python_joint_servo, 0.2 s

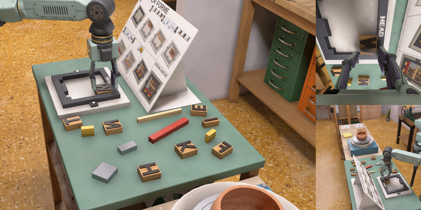R joints -76 109 76 113 67 95 -125, 636 112 70, 0 0 -100, 99 -10 0, 54. Torso joints 568. Base. Camera 253 -916 713, 41 73 -55, 88 -47 4
arm.servo_j([-1.324, 1.901, 1.325, 1.972, 1.173, 1.652, -2.177])
arm.gripper.move(0.054)
torso.move(0.568)
base.move(0.000, 0.000, 0.000)

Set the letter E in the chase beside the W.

arm.servo_j([-1.276, 1.906, 1.282, 1.965, 1.141, 1.687, -2.052])
arm.gripper.move(0.062)
